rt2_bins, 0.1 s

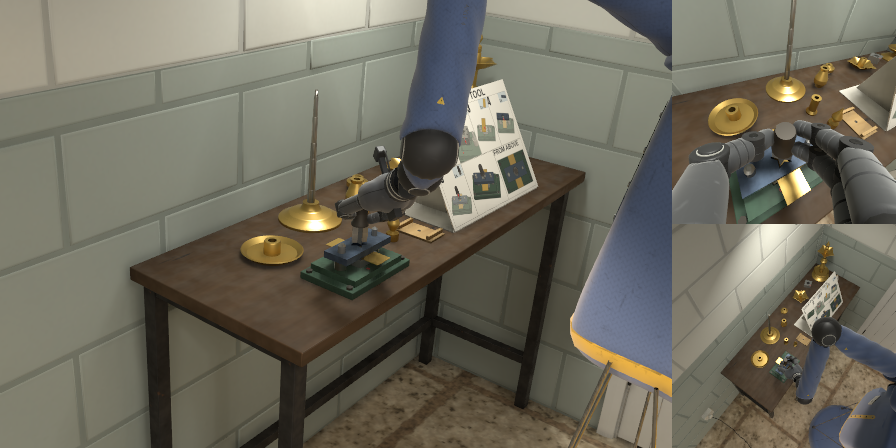R 675 15 136, 72 -34 -61, -41 -91 2, 20, tips 0 -22 176, 15 20 178, -15 21 178. Base. Camera -216 1115 741, 60 -69 -41, -74 -67 6

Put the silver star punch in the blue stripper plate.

0 128 128 127 128 128 128 246 128 128 128 128 128 128 128 128 128 128 128 128
